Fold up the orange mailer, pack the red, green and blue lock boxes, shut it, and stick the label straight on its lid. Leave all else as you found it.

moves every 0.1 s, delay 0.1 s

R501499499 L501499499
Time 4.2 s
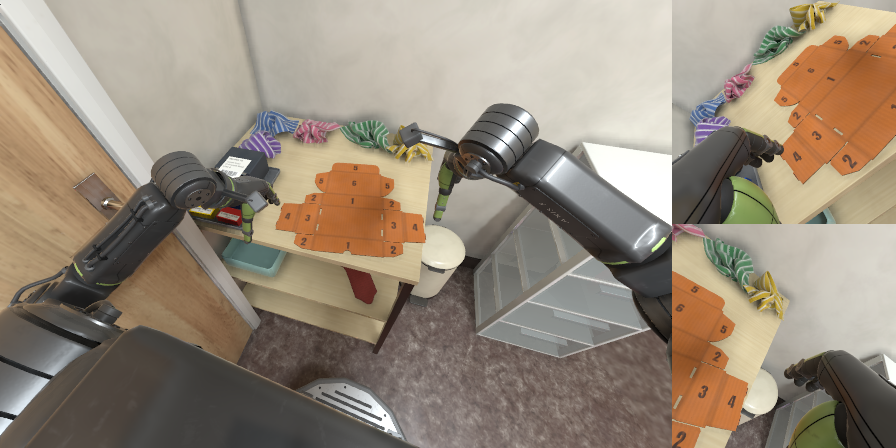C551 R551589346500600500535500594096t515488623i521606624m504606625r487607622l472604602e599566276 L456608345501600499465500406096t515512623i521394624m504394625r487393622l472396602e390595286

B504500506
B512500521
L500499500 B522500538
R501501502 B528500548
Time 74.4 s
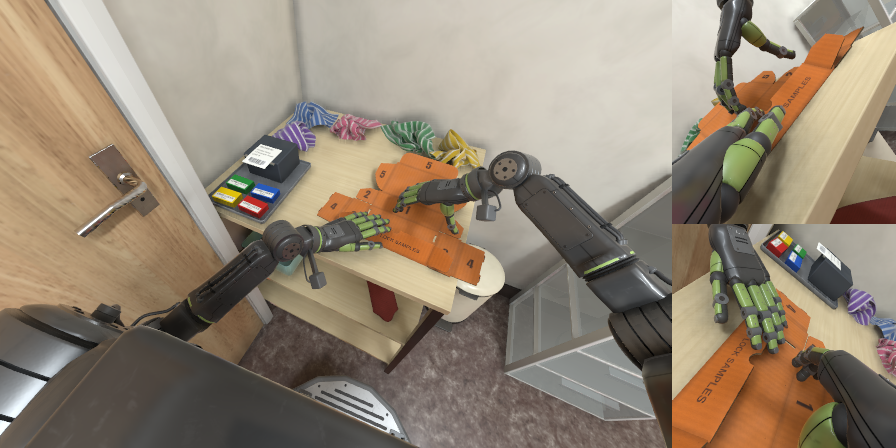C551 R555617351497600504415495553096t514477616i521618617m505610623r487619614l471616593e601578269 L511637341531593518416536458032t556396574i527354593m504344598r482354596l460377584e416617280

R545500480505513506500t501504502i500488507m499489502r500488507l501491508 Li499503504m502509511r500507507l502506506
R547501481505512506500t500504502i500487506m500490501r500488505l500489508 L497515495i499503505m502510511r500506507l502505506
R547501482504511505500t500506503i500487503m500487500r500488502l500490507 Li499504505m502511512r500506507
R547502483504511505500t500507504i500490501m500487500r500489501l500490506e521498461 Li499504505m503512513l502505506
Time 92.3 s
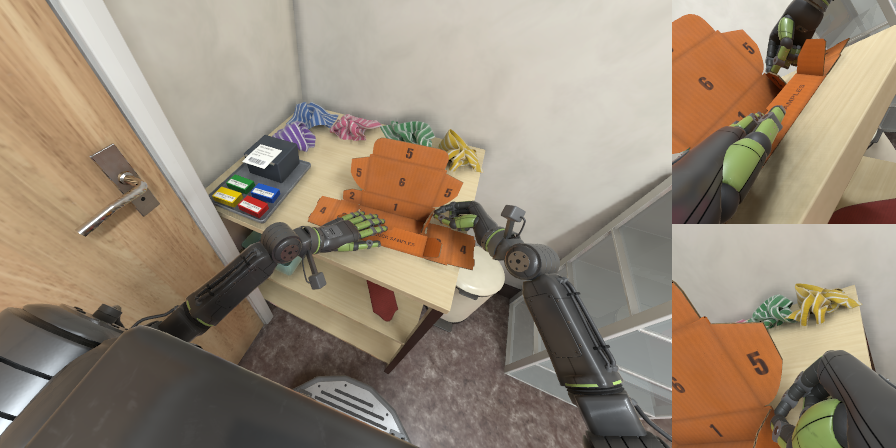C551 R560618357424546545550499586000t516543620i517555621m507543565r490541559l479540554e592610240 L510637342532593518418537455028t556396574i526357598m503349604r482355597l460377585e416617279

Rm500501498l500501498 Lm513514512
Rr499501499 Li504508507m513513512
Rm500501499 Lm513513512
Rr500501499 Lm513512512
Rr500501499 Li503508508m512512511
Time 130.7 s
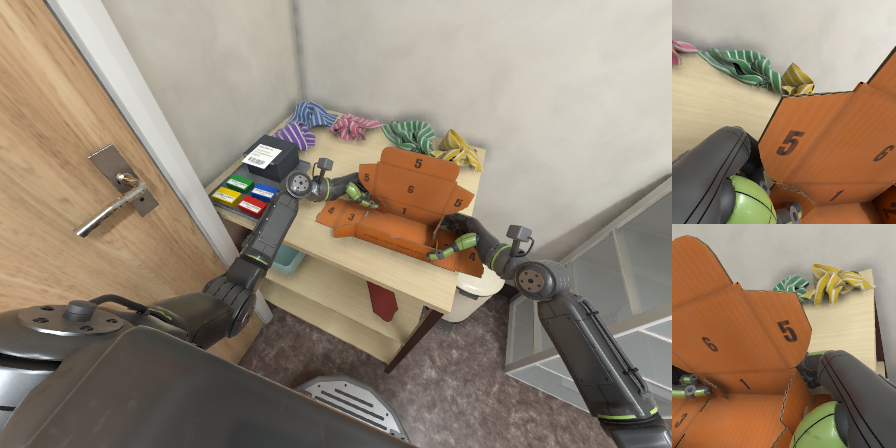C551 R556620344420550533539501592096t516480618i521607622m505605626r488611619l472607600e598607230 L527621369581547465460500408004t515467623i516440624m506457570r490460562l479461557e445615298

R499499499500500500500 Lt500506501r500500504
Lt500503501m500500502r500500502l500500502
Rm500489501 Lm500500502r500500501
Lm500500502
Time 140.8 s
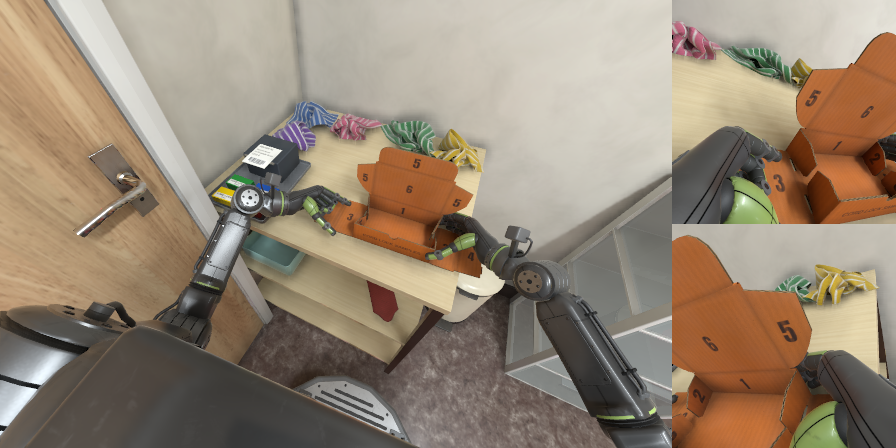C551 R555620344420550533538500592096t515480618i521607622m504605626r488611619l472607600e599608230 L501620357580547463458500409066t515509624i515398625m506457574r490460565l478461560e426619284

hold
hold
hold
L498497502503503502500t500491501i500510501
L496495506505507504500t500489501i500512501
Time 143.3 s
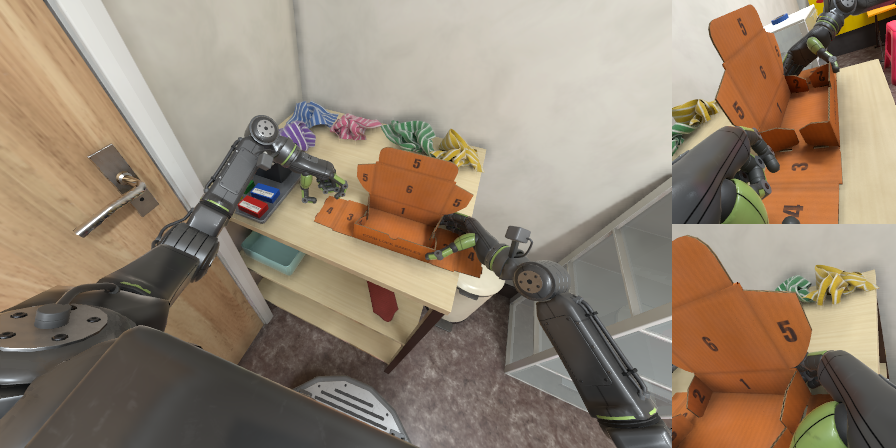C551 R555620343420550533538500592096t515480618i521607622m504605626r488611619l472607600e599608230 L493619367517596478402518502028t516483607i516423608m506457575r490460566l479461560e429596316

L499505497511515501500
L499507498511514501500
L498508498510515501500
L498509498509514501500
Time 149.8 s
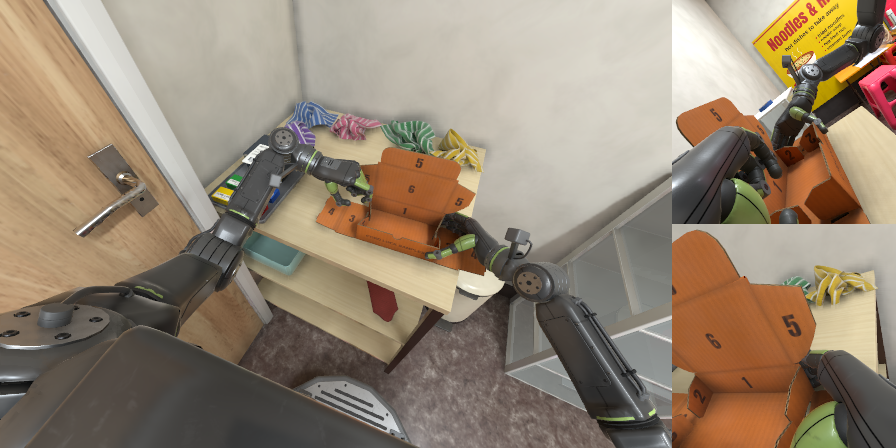C551 R555620344420550534538499592096t514485621i520614619m504610624r488611619l473607600e598608230 L510610359546587481419549532021t516478606i517429607m506457573r490460565l478461558e436599316

Ri500492503l499499501 L462487515503500509500
L471492511502500507500t500502500
L483495506
L494498502501501501500
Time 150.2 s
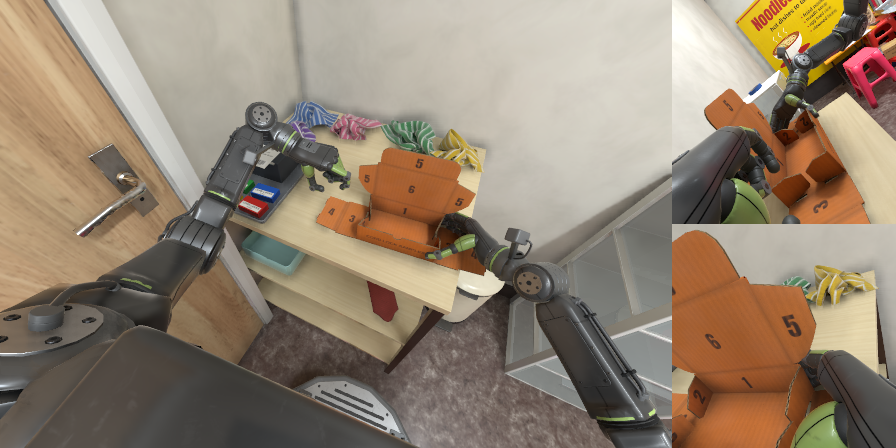C551 R555620343420550534539499592096t513486621i520614619m504610624r488612618l474607600e598608230 L495606365535593485414538534028t516483607i516423608m506457575r490460566l478461559e431593319

hold
hold
Rt495507501i500493503m500488502
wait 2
Lt501502505i500495507m500500506
Lt503511513i502485515m499494525
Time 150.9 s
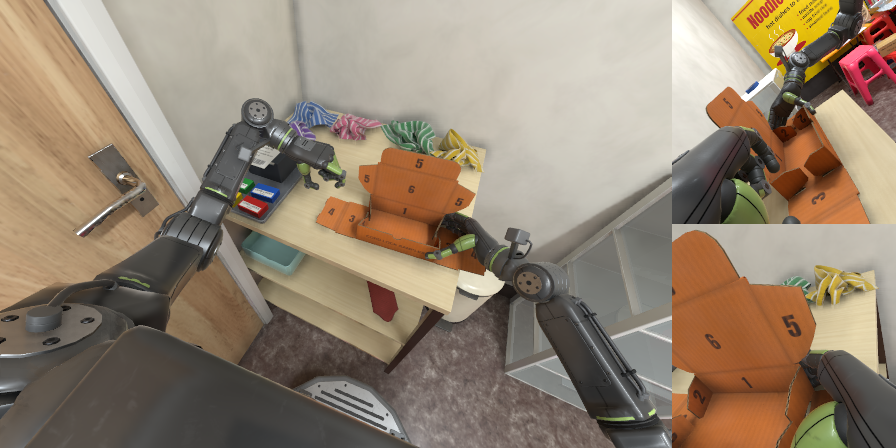C551 R555620343420550534539499592096t513486621i520614619m504610624r488612618l474607600e598608230 L494606366535593486414537535028t516483607i516423608m506457575r490460566l478461559e431593319

Lt499520516i503477515m498470544
Lt497523510i506481508m501448540
Lt499517503i504491502m504448523
Rt494507501r502498501l499499501 Lt500508500i502499501m500471506
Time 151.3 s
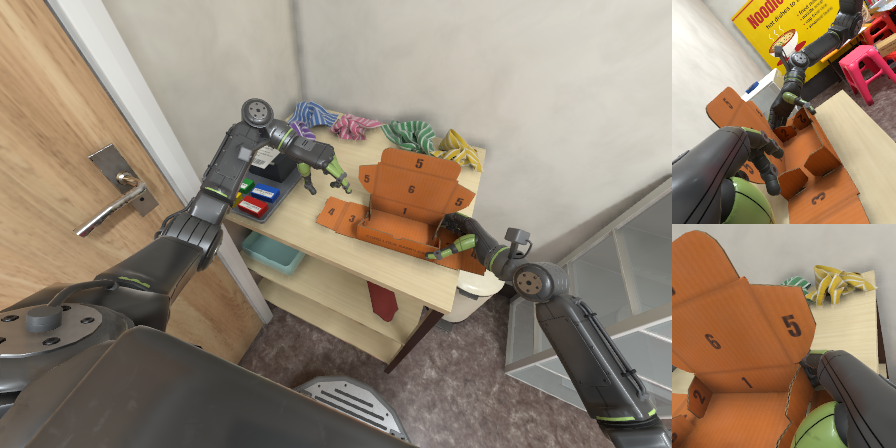C551 R555620343420550534539499592096t513486621i520614619m504610624r488612618l474607600e598608230 L494606366535593486414537535083t515506624i521397625m506418623r490460566l478461559e431593319

Lt500504499i502498499m500484500
Li502499500
Rr500498501l499497502
hold
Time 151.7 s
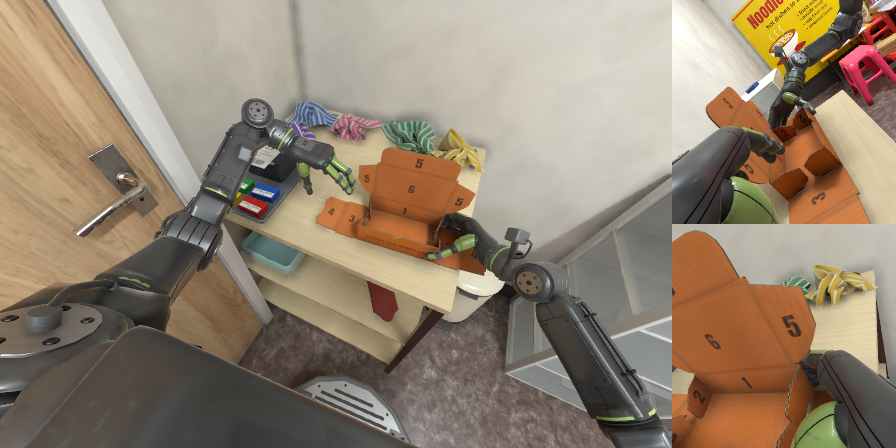C551 R555620344420550534539499592096t513485621i520614619m504610624r490611619l474607600e598608230 L494606366535593486414538535096t516512623i524394624m507395625r490460566l478461559e431593319

hold
Rr500497501
hold
hold
hold
hold
hold
Rt496507502i499494503l499499501
hold
hold
hold
hold
hold
Rt498510502m500490501
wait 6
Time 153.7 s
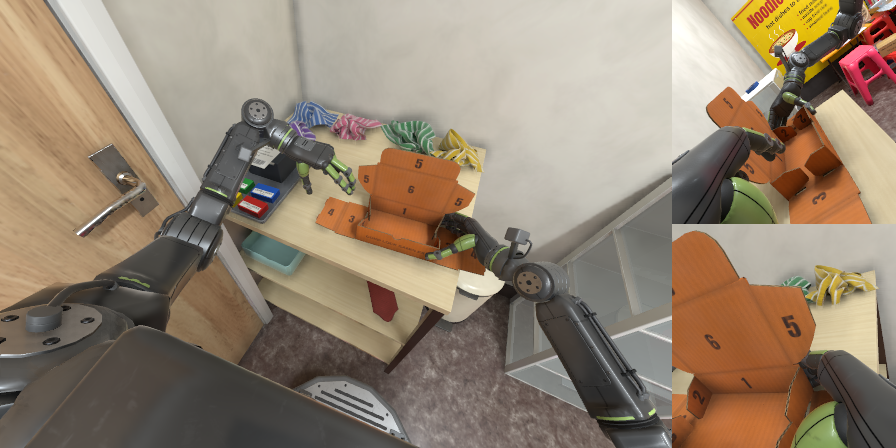C551 R555620344420550534538499592096t512485620i520615619m504609624r489611619l474606601e598608230 L494606366535593486414538535096t516512623i524394624m507394625r490460566l478461559e431593319

hold
hold
hold
hold
Rt498508502i500493503m500489502r500497501l498500500
hold
hold
hold
hold
hold
hold
hold
hold
hold
Rt499509502m499489501l498501499
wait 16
Rt498509502i500492503r500496501l497503499
hold
Rl498503498
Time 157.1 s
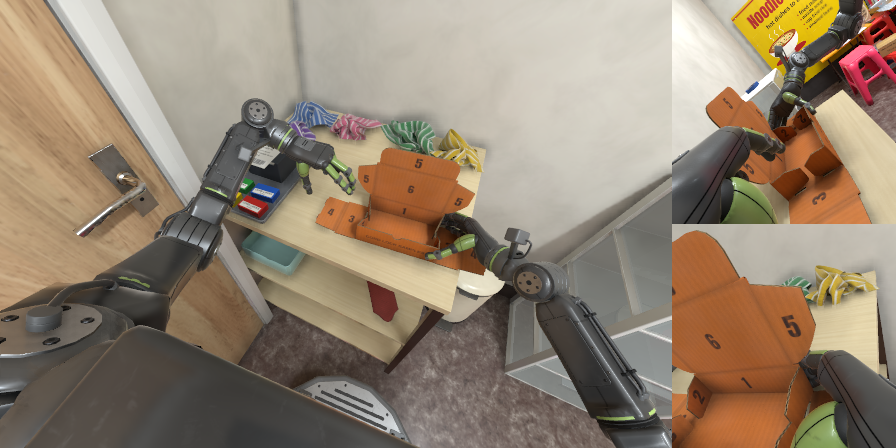C551 R555620343420550534538499592096t513485621i520614619m504609624r489610619l474607601e598608230 L494606366535593486414538535096t516512623i524394624m507394625r490460566l478461559e431593319

Ri500493503m500489502r500497501l498503498
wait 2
Rt497509502l500503498
hold
Rm500489501l499500500
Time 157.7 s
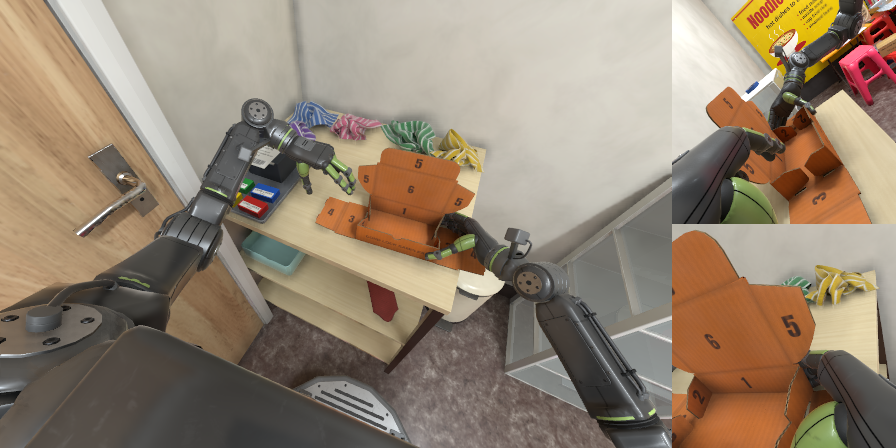C551 R555621344420550534538499592096t513484620i521614619m505609624r489610619l472611598e598608230 L494606365535593486414538535096t516512623i524394624m507394625r490460566l478461559e431593319

Rl499500500
hold
Rt498509502l500499500
hold
Li498500500m499508500
Ri499494502l500498502 Li495500500m498530494
Li493500499m499552474
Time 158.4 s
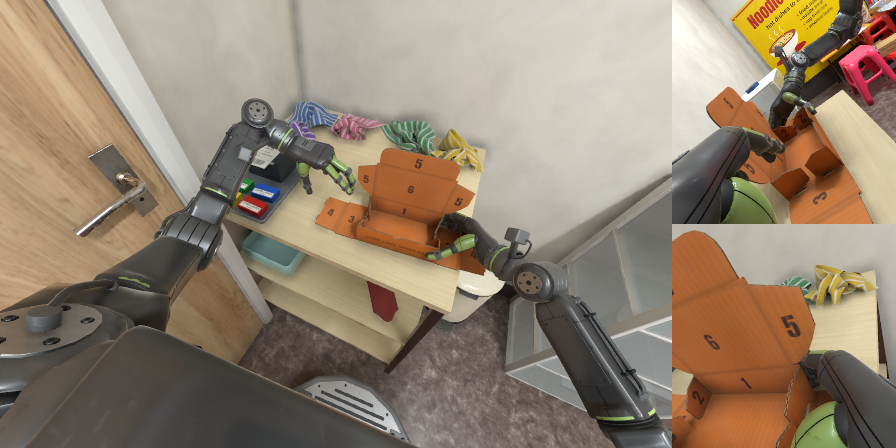C551 R555621343420550534538499592096t513484620i521614619m505609624r489610619l472610598e598608230 L494606365535593486414538535096t516512623i522394624m505407624r490460566l478461559e431593319

Li494500499m501550454
Rt498510502m499490501l500499500 Li498500500m500528460
Li498499500m500508481
Lm501501492
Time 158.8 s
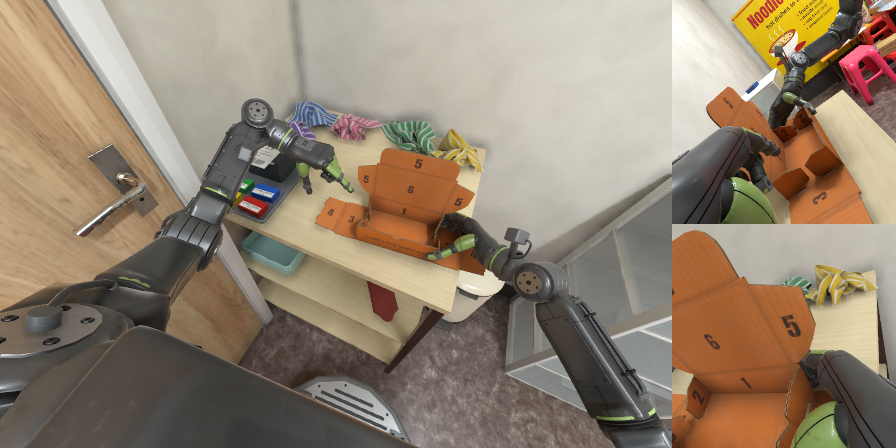C551 R555621343420550534538499592096t513485620i520614619m504609624r489610619l472609598e598608230 L494606365535593486414538535072t515512623i516394624m506456578r490460566l478461559e431593319

Rl501499501
hold
Lt499494502i499503501
L499500499500499501500t500484501i500512502
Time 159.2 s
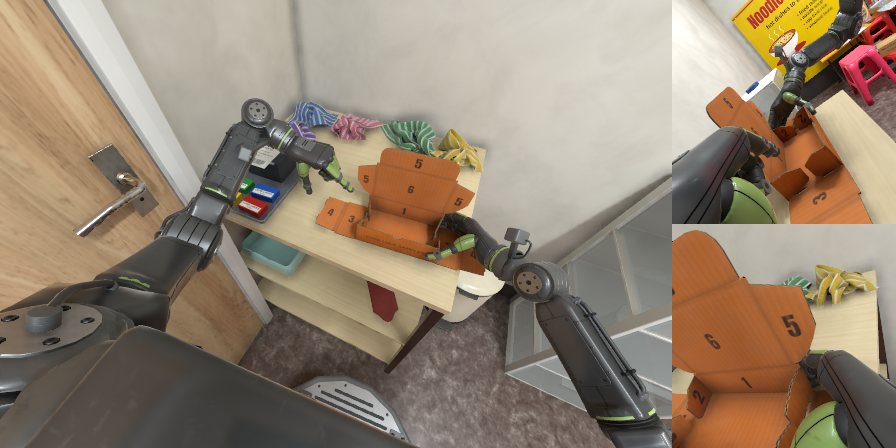C551 R555621343420550534538499592096t513485620i520614619m504609624r489611619l473609599e598608230 L494606366535593486414538535071t515511623i515395624m506456575r490460566l478461559e431593319

L498503499501499502500t500483498
L497506498501500503500t500488496i500512498
L496508498502500504500t500495494i500510491
L496509499502499505500t500497494i500506494
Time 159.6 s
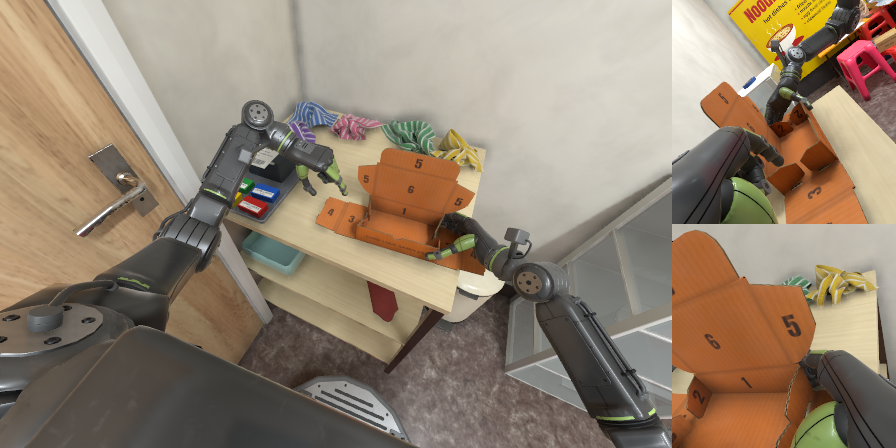C551 R555621343420550534538499592096t513485620i520614619m504609624r489611619l473609599e598608230 L493609365531594488412533535044t515493620i515413622m506456575r490460566l478461559e430594319

L496509499502499505500t500497496i500503495
L497509498502499505500t500494497i500503500m500500499r500500499
L497510498501499504500t500500499i499501498m500501500
L498510499501499504500t499501499
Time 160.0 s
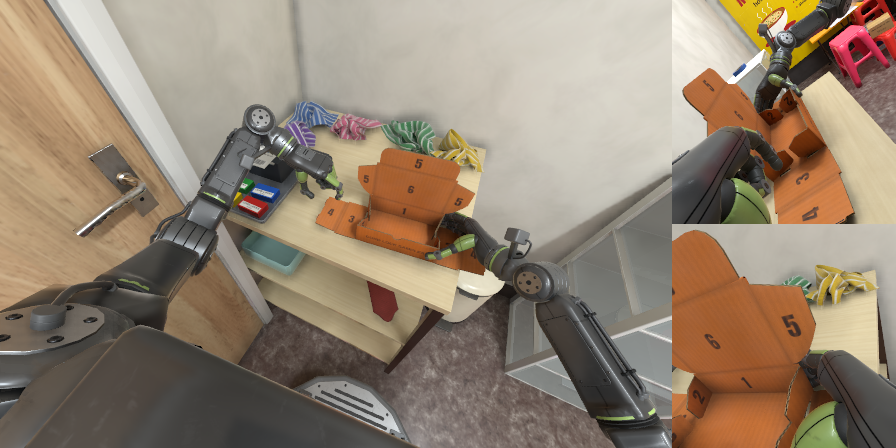C551 R555621343420550534538499592096t513485620i520614619m504610624r489611619l473609599e598608230 L491613365524597490410526534037t515488616i515417618m506456574r490460566l478461559e428595318

L498510499502499505500t500502500i500499498
L499510498502500505500t500501500
L499511499502500504500t500499498i500503496r500500501
L500512499502499504500t500495493i500505493
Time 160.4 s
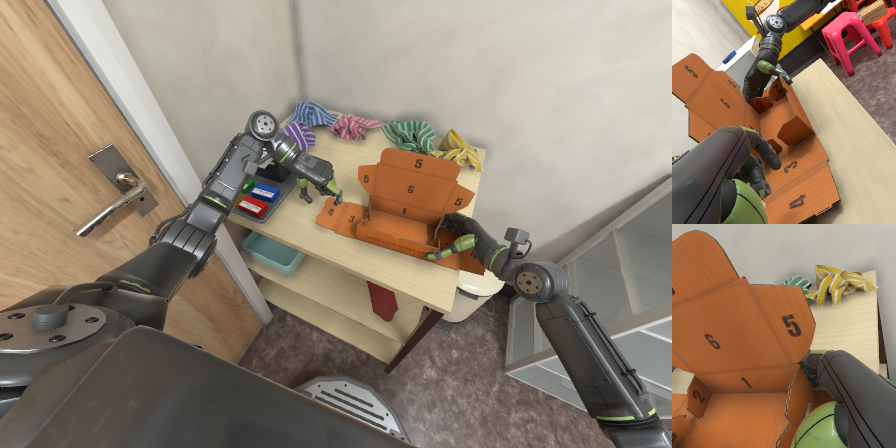C551 R555621343420550534538499592096t513485620i520614619m504610624r489611619l473609599e598608230 L490619365518598493408519534038t515490615i515417615m506457575r491460566l478461559e428595317

Rt498509502m499488501r500496502l500501500 L501512499502499505500i501504493
L501512499501500505500t501496494i501504495
Rl499497502 L501512499501500504500t500500501i500501500
Rm500489502r500494502l499495504 L501512499502500504500t501496499i501505498m500500498r500500498l501500499
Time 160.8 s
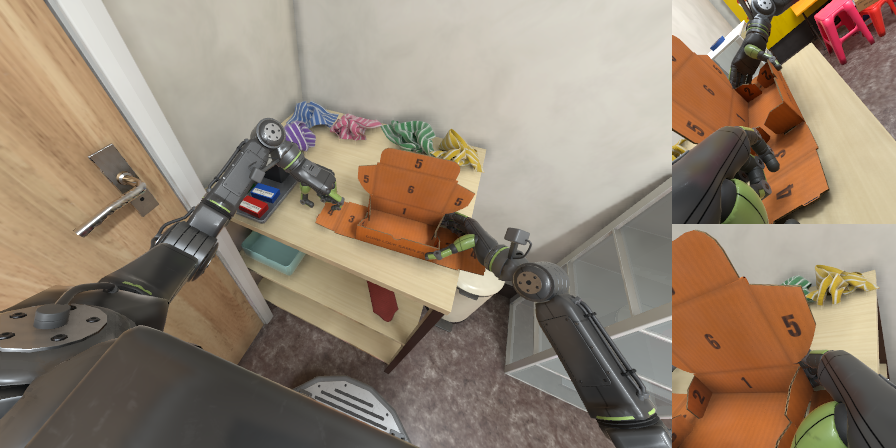C551 R555621343420550534538499592096t513485620i520614619m504609624r489610620l474608600e598608230 L490625365511599495407512534030t516485608i516422608m506457575r491460566l478461559e428596316

L500512498502500505500t500498499i500502499m500499500r500500499l501500500
L500510498501500504500t501494497i501506498m500500498r500500498l500500499
Rl499500500 L501508499501500503500t500500498i499498500m500500501r500500501l500500501
L505504498t500501499
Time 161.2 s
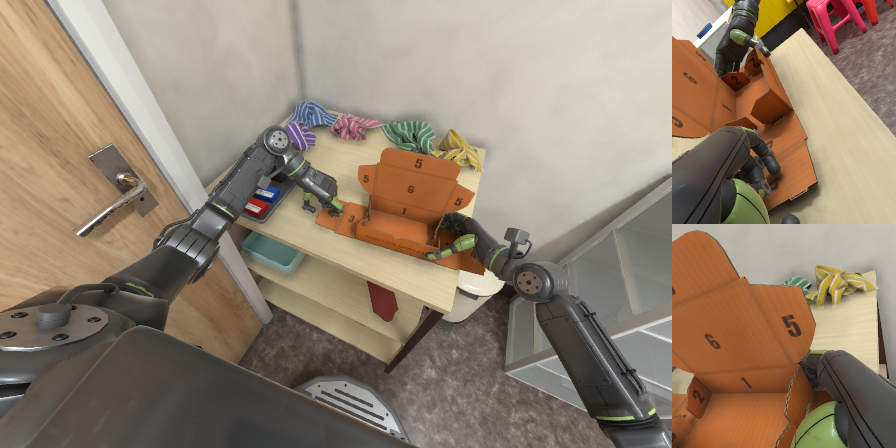C551 R555620344420550534538499592096t513485621i520614619m504609624r489610620l474606601e598608230 L490629365505600498406505534024t516481607i517427607m507457573r491460565l479461558e429597316

L510501496501500501500
L512500494
L513500494500500501500t500499500i500501500
L515500494501500502500t500498500i500502500
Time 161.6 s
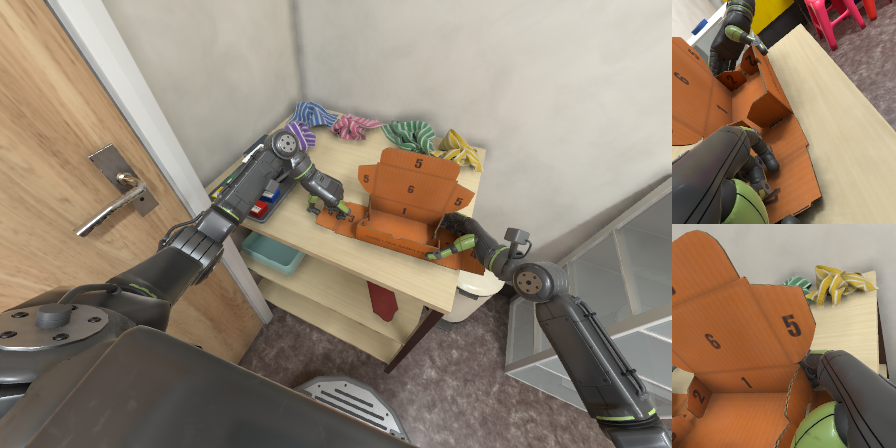C551 R555620343420550534538499592096t513485621i520614619m504610624r489610620l474607600e599608230 L495630363503600498406504534028t516483607i516424607m506457574r491460566l479461559e431598316

L518500492501500503500t501493499i501506499m500500497r499500498l500500498
Rm499488502r500494502 L519500491501500503500t500488497i501509498r500500497
Rl500501500 L518500492500501502500t500485496i501509498m500500497r500500497l501500497
Rt505508502i502492503m501488501r499497501l498499501 L516500492500501501500m500500497r500500497
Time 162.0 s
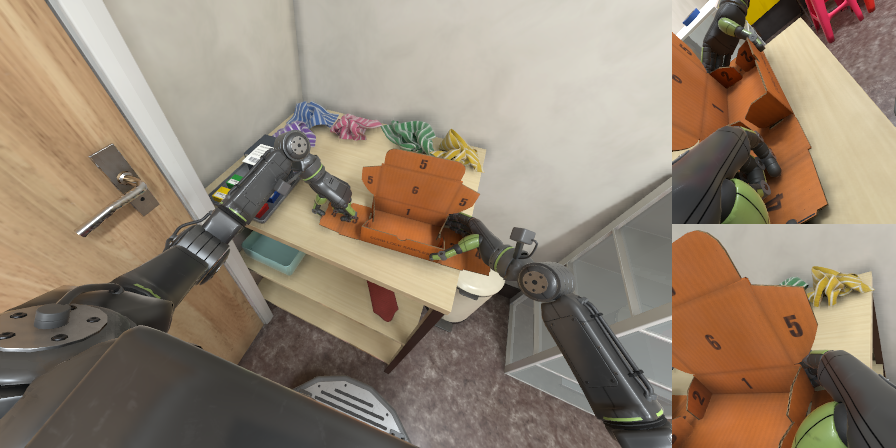C551 R558620343420550534538499592096t509485620i519614618m503610624r488611620l473607600e600607230 L499630362498600500406498534026t517486608i518433605m507457571r490460564l479461557e433598316

Rl499497502 L515499492500501501500t500485496i500501500m500500497r500500497l501499498
L515497492500501501500t500486496i499498501m500500497r500500497l500500498
L516494492501501501500m500500497r500500497l500500498
L515491492501501502500t500485495i500499500m500500497r500500497l500500498
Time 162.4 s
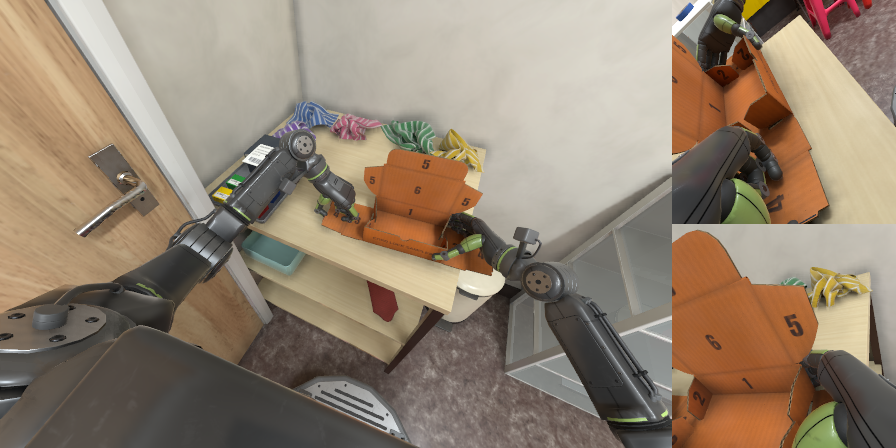C551 R559620343420550533538499592096t510486620i519614618m503610624r488612619l473606601e600606229 L500629362495600502406494533027t517487610i517433606m507457568r490460560l479460554e434597317

L515489492501501503500m500500497r500499497l500499498
L515489492m500500497l500499498
L515490492t500484494i500501499r499499498l500499498
L512494493t500487496i499500500m500499498r499499499
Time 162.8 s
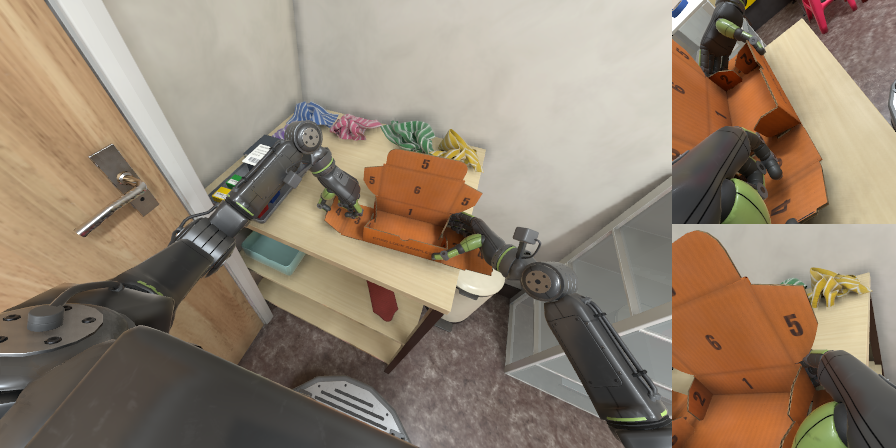C551 R558620343420550534538499592096t510486620i519614618m503610623r488612619l473606601e600606230 L502623361491600504406491533023t517483607i518433605m507457564r490459557l479459552e436595319

L508502495499501500500t499493498i499496501m500499500r499498500l500499500
Rt500507502m500488502l498500500 Lt500495500i500501501m500499501r500499501l500500501
Lt501494500i500503500m500500502
Rt498508502 Lt501493499i500505499m500500502r500500501l501501501
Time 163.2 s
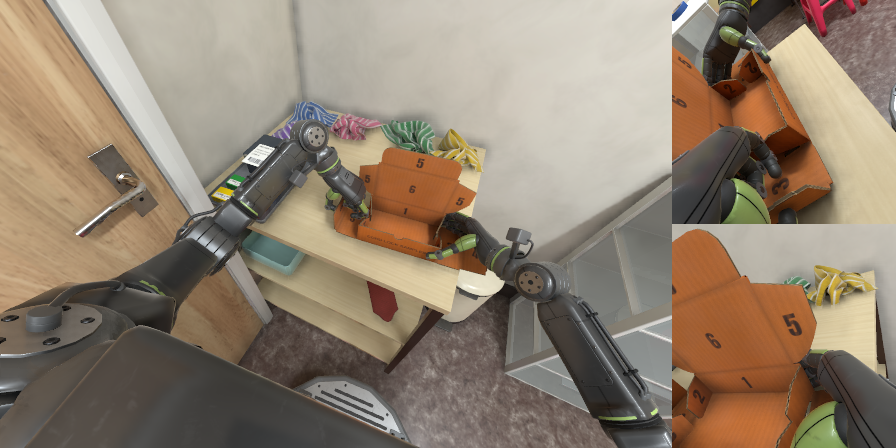C551 R556621343420550534538499592096t513485621i520614618m504610624r488611620l474605601e599607230 L504623360491600503406491534015t516475605i518433606m507455564r490458558l478459552e437596319

Lt502492499i501505499
Lt502492498i501505499
Lt501492498i500505499m500500499r500500499l500499500
Lt501491497i500505499l500499499
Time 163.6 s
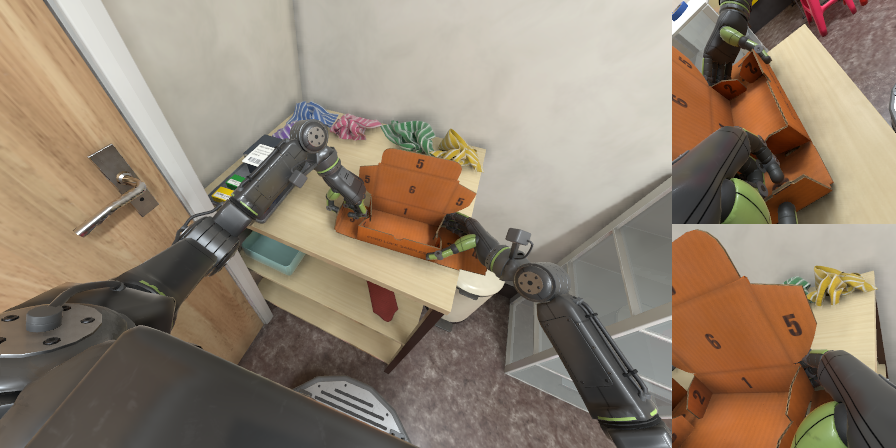C551 R556621343420550534538499592096t512485621i520614618m504610624r488611620l474606601e599608230 L504623360491600503406491534008t517471605i518440605m507455566r490458558l479459553e437596319

Lt502489497i501505499m500500498r500499499
Lt502488496i501505499r500499499
Li500503500m500500498r500499499l500500499
Lt500498500i498494504m500502511r500503509l501502508
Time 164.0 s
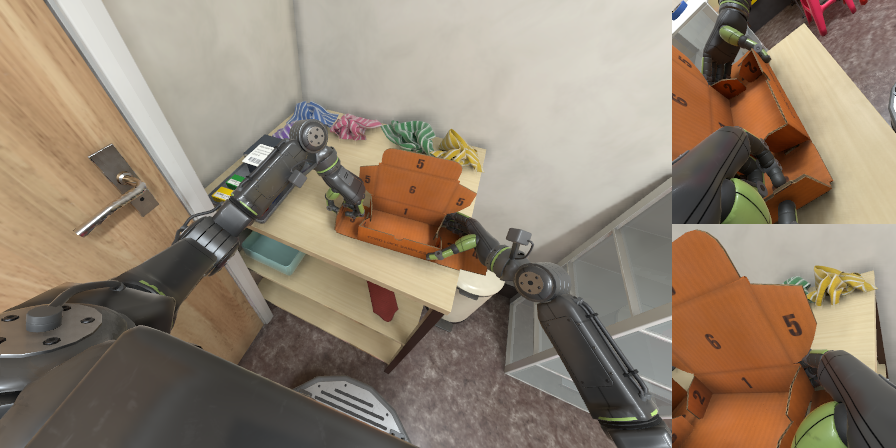C551 R556620343420550534538499592096t512485621i520614618m504610624r488611620l474606601e599608230 L504623360491600503406491534004t518469607i519445604m506454565r490457557l478458552e437595319

Lm500502512r500503509
Lm499501512
Lm499500506l500500502
Rt499508502i500493503r501497501 Lt500498498r500500502
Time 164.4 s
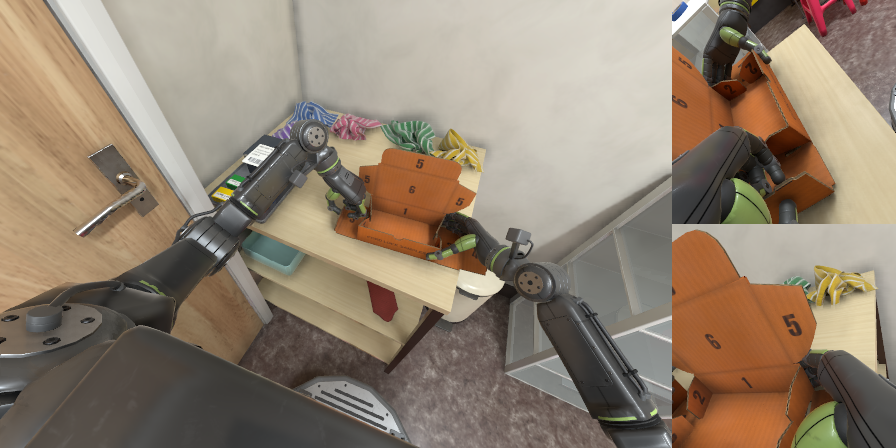C551 R556621343420550534538499592096t512485621i520614618m504610624r488611620l474606601e598608230 L504623359491600503407491534007t517469608i518438608m506456577r490460565l479461560e437596319

hold
Lm501500500r500499501
Lt500497498m500500499r500499501
L499499499t500504499i499494500
L498499499500499500500t500505500m500500498
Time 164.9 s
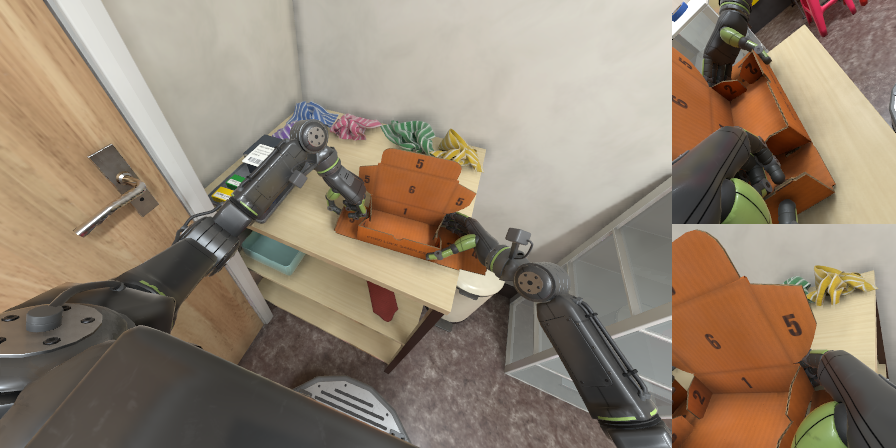C551 R556621343420550534538499592096t512485621i520614618m504610624r489611620l474606601e598608230 L504623359492600503406491534007t517469607i518438608m506456578r490460566l479461560e437596319

L497500500500498500500t500502499i500498500m500501498
Rt498508501m501488502r500497501 L497501501500498501500m500500498
L497501500501499502500m500500498r500500499
L497500500501500502500t501493498i501506497m500500497r500500498l500500498
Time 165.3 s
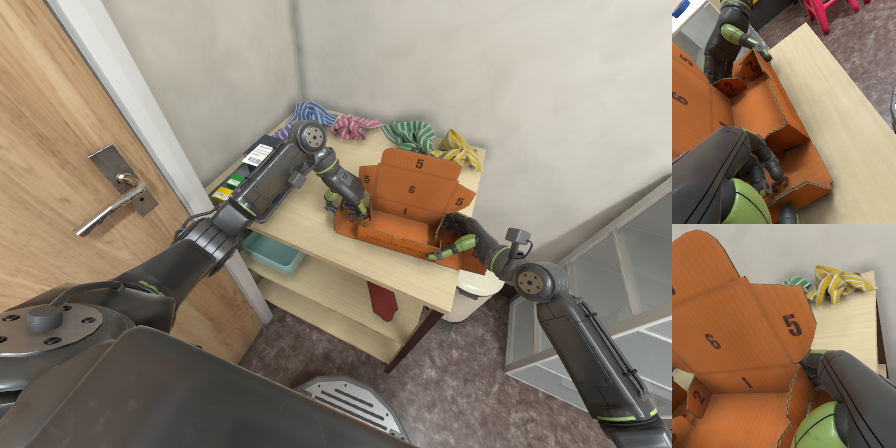C551 R555621343420550534538499592096t512486621i520614618m504610624r489611620l474606601e598608230 L503624360490600503406490532012t517473606i518434608m506457575r490459567l479461560e436596319

L497500500501500502500t501487495i502511494m500500497r500500497l500500497
L497500500501500502500t502481492i503516491m500500497r500500497
L497500500501500502500t502486494i502510495m500500497r500500497l501499497
L498499500500500502500t502484493i501506498m500500497r500500497
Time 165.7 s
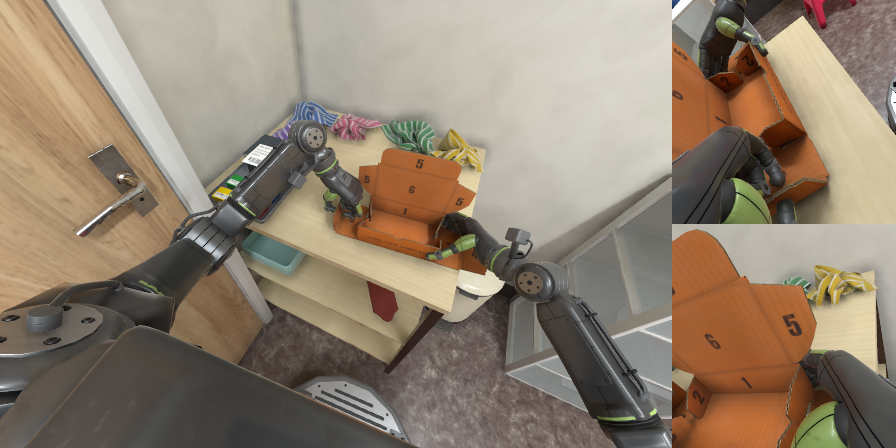C551 R556621343420550534538499592096t512486620i520614619m505610624r489611620l474606601e599608230 L501624360487599504406486532000t517466604i520448600m506457571r490458564l479460557e436595319

L499499500500500502500t502485493i500502501m500500497r500500497l501499498
L500499499t503480489i501508498m500500497r500500497l500500498
Lt503480488i502510497m500500497r500500497l500500498
Lt503479487i502511496m500500497l500500498
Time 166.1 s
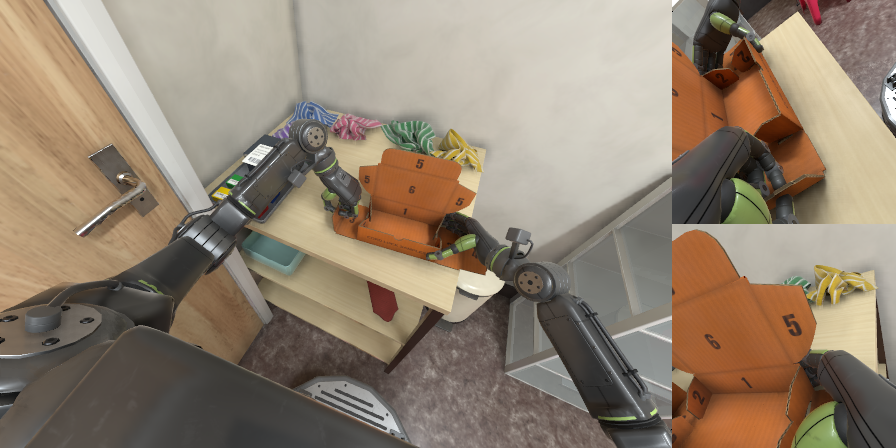C551 R556621343420550534538499592096t512486620i520614619m505610624r489611620l474606601e599608230 L500624361485599505407484533000t518463606i520449602m506456569r490458561l479460554e436595319

Lt503479486i502511495m500500497r500499497l500500498
Li502512494m500500497l500499498
Lm500500497r500499497
hold
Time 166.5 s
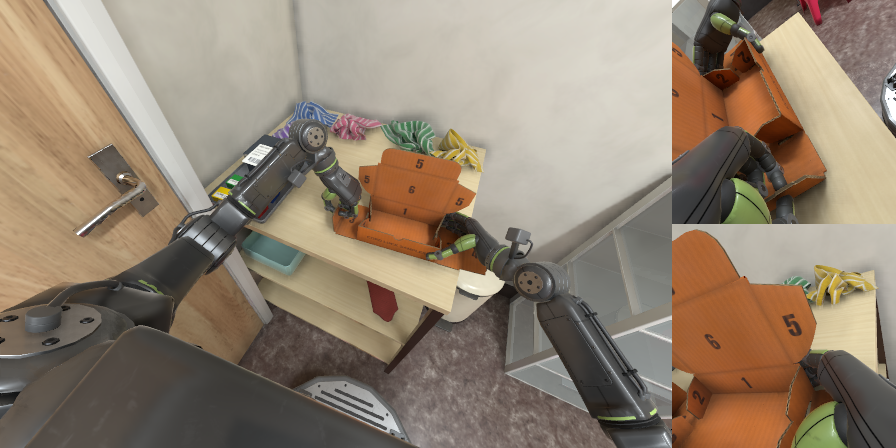C551 R555621343420550534538499592096t512486620i520614619m505610624r489611620l474606601e598608230 L501624360485599505407484532000t517463607i520449603m506455565r490457557l479459551e436595319

L501498499501500502500
L503496498502500506500
L506493497503500509500
L506491497503500510500i502512492m500500499
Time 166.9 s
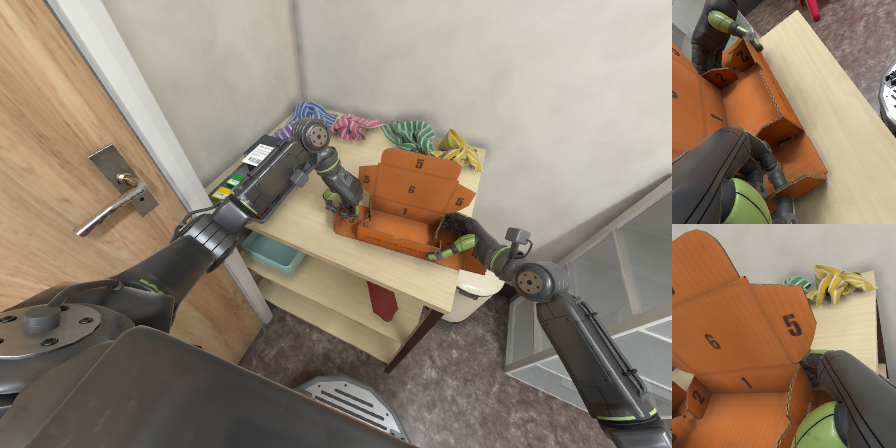C551 R555621343420550534538499592096t512486620i520614619m505610624r489611620l474606601e599608230 L501623360479598507408478532000t517463607i520449604m506455564r490457556l478459551e438593321

L506489497503500509500
L507487497502500506500
L507487497501500504500
L506489497e504492505
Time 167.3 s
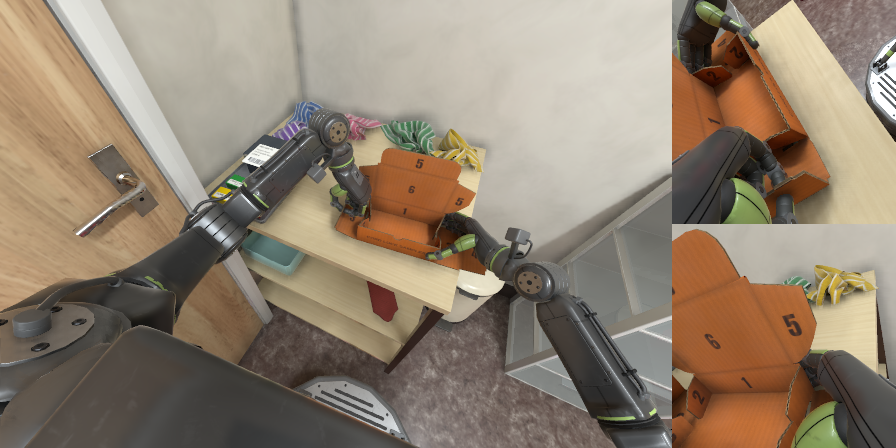C551 R555621343420550534538499592096t512486620i520614619m505610624r489611620l474606601e598608230 L504618359468594510411467531000t517463607i520449604m506455563r490457556l478459551e443590323

L504492497e501493504
hold
hold
Li503513490
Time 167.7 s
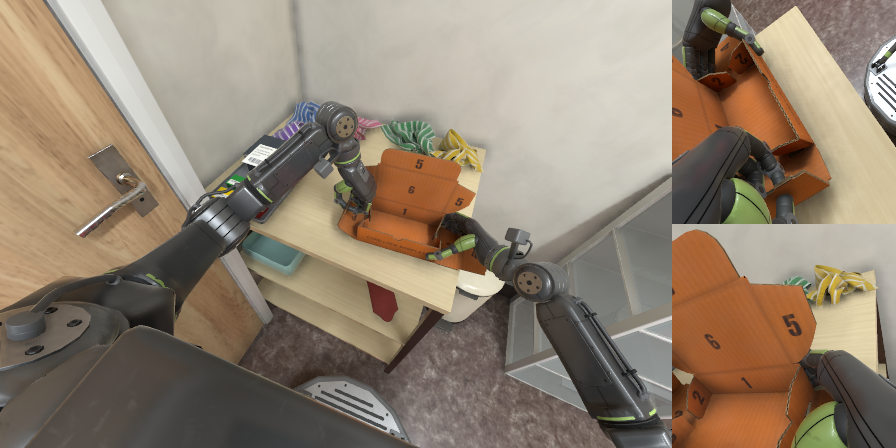C551 R555621343420550534538499592096t512486620i520614619m505610624r489611620l474606601e598608230 L505616359467594511411466531000t517463607i520449604m506455563r490457556l478459551e443588324

hold
L502497499501500501500
L506493497501500502500e505493505
L509490496501500504500e507489507
L510491495501499504500e509489507
